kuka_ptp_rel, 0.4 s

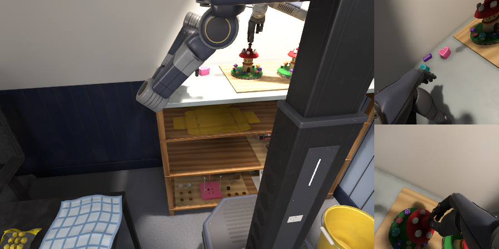R joints 19 82 -69 87 43 -101 70, 572 -82 1052, 0 0 -100, 96 -28 0, 3, tips 15 36 124, 24 54 126, 6 54 126, -10 40 66, -22 39 59. L joints 71 46 -73 130 36 -98 32, 407 234 975, 0 0 -100, -100 0 0, 96, tips 15 12 123, 21 -106 124, 4 -106 125, -13 -107 122, -28 -104 102. Torso joints 584. Base. Camera -532 367 1303, 83 -8 -55, -11 -99 -3

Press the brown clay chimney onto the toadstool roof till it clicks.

R: PTP_REL {A1 0.24, A2 -1.37, A3 -0.87, A4 0.27, A5 -1.06, A6 0.89, A7 0.37}
R: GRIP(0.0)
R: SET_thumb({thumb_x 0.1, thumb_y 6.7, thumb_z -1.4})
R: SET_index({index_x -0.9, index_y -3.2, index_z -1.0})
R: SET_middle({middle_x 0.0, middle_y -2.9, middle_z -1.1})
L: PTP_REL {A1 -0.10, A2 0.03, A3 0.03, A4 -0.18, A5 0.00, A6 0.07, A7 -0.02}
